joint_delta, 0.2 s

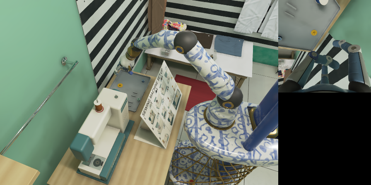R joints 15 42 -20 87 41 33 -50, 633 -261 182, 44 -6 -90, 89 -12 44, 48, tips 0 29 103, 29 17 147, -29 17 147. Torso joints 583. Base. Camera 391 650 1102, 9 -63 -77, -99 -13 -1

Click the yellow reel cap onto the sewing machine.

R522585502444534502464500t500499500i500500500m500500500
